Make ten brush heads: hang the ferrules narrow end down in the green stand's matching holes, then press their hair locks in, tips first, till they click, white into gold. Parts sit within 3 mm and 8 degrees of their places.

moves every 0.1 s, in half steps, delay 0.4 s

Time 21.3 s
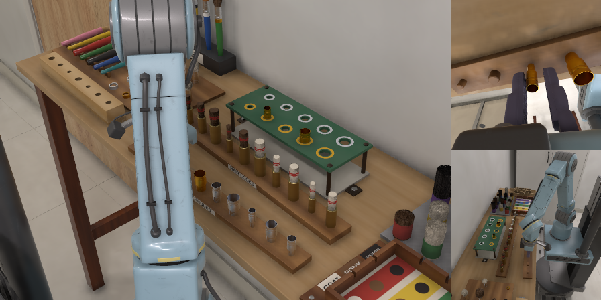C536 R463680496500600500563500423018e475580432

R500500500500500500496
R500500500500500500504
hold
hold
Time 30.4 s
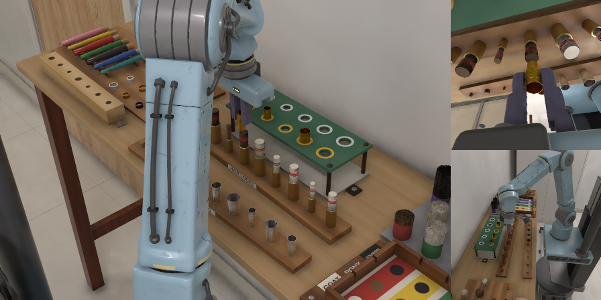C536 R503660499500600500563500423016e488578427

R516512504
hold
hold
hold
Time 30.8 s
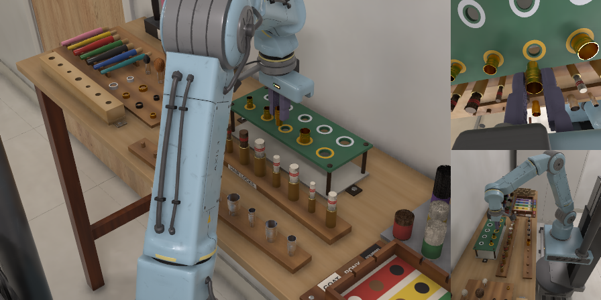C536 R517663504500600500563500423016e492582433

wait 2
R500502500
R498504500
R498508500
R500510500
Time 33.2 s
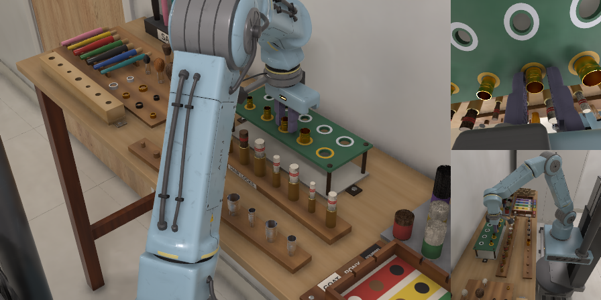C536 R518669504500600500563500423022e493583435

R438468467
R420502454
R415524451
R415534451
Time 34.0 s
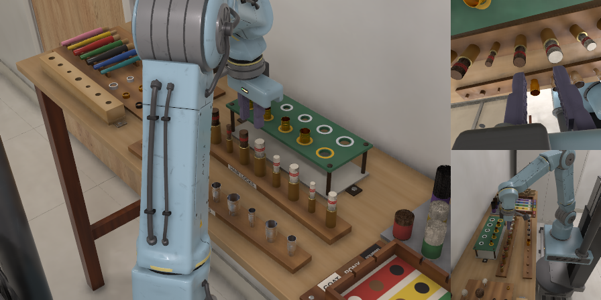C536 R497660492500600500563500422028e483575419

R457530475
R473524485
R487514493
hold
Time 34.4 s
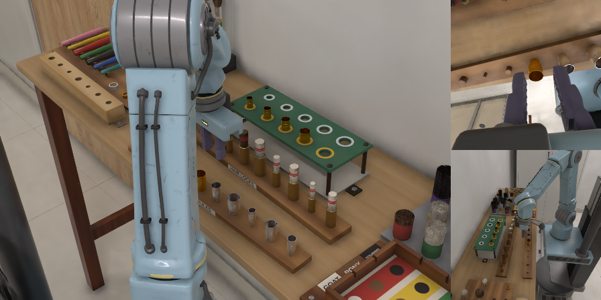C536 R480670482500600500563500422028e478573414

hold
hold
R500514500
R502528500
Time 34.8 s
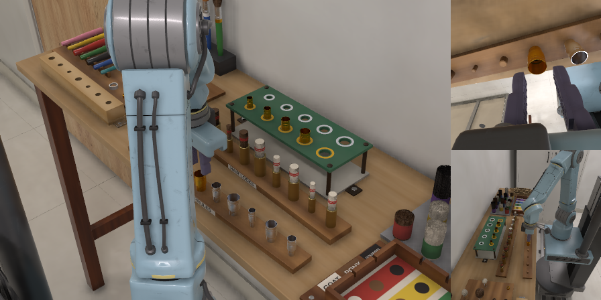C536 R477672480500600500563500422028e478573415

R502534500
R502532499
R501522496
hold
R500500500
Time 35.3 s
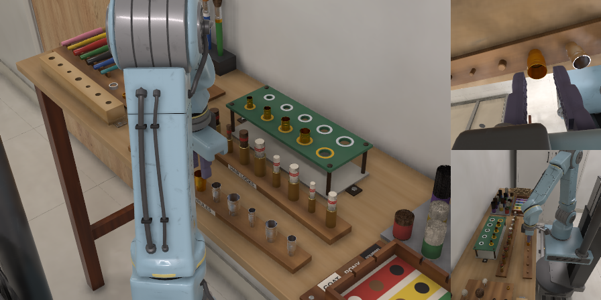C536 R477676480500600500563500422028e478574418

R500500500500498500488
hold
R500500500500500500500
hold
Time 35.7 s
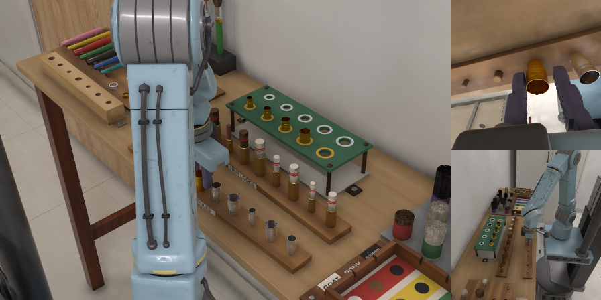C536 R478680480500600500563500422028e478575419

hold
R500500500500500500493
hold
R500500500500500500504
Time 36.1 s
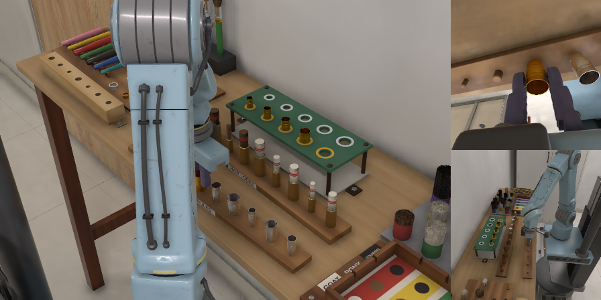C536 R478680480500600500564500423021e478575419

hold
hold
hold
hold
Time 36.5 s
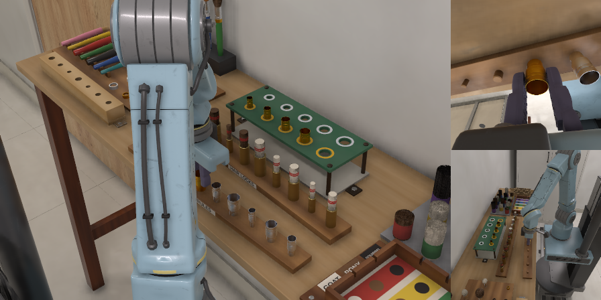C536 R478680480500600500564500423021e478575419

R502478500
R506456499
R529442501
R555442503
R575448505
R585456506
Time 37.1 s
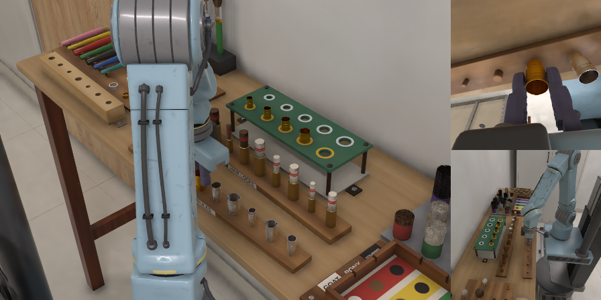C536 R478675480500600500564500423021e478574416

R591468507
R593474506
R593480506
R593484506
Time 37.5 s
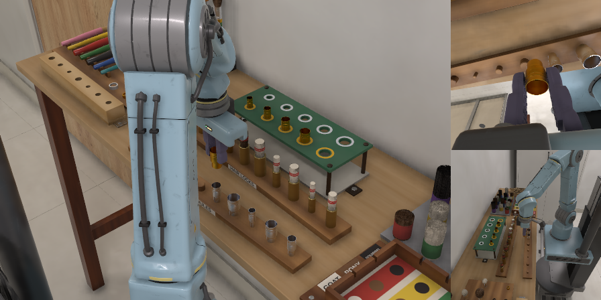C536 R490665481500600500564500423021e481573412

R595492506
R593498506
R585508504
R571518502
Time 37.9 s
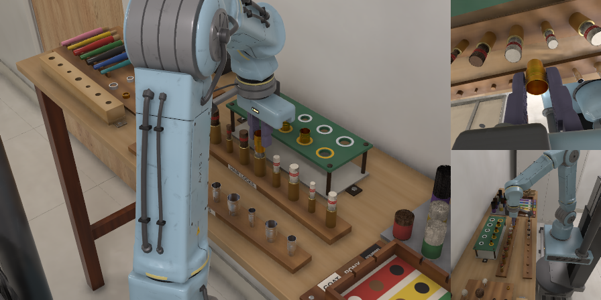C536 R510660483500600500564500423021e486574414

R549524503
R524524502
R508514502
R502506500
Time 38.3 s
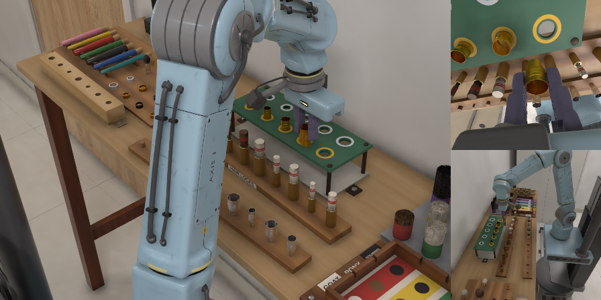C536 R529660484500600500564500423021e493577420

hold
hold
hold
R498502500
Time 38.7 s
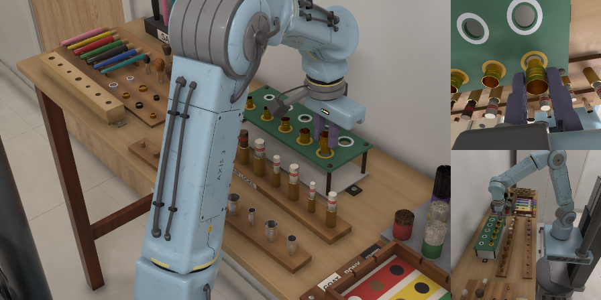C536 R535664485500600500564500423021e496578423

R498504500
R500506500
R500510500
R500512500
R500510500
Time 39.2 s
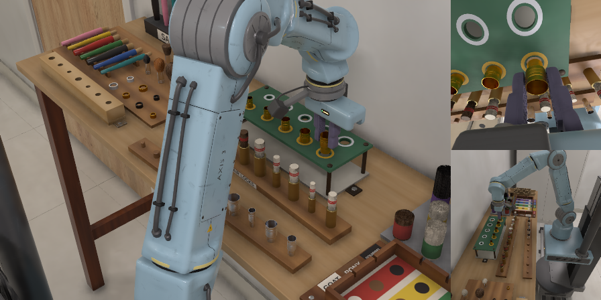C536 R534664485500600500564500423021e495578423

R500510500
R500512500
R500510500
hold
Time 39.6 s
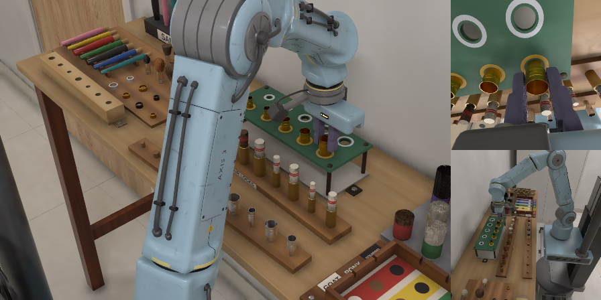C536 R534666485500600500564500423021e496578423

hold
R500500500500500500510
R500500500500500500506
hold
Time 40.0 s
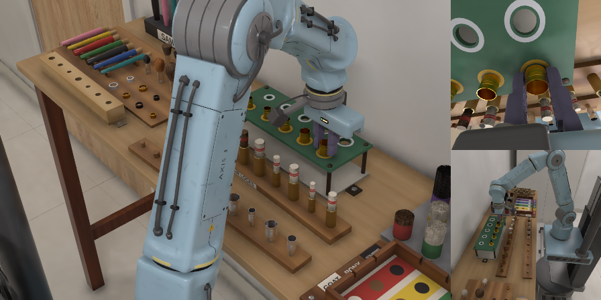C536 R534668485500600500564500423021e496579424

hold
hold
hold
R500476502
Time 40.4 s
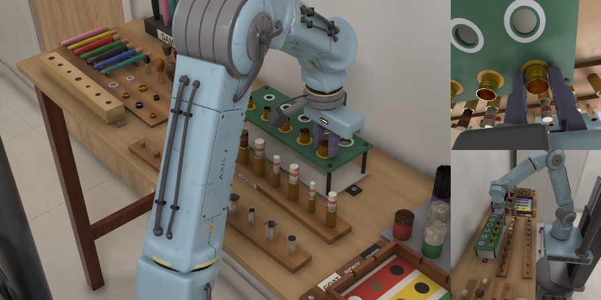C536 R534668485500600500564500423027e496579424

R495452503
R476436496
R453440489500500500496
R427468481
R407504476
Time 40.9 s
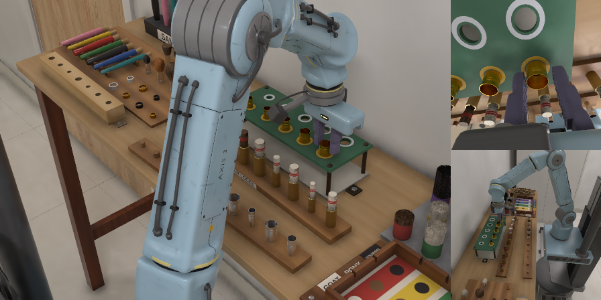C536 R534663485500600500564500423027e495578422

R399526474
R401534477
R401538477
R405540475
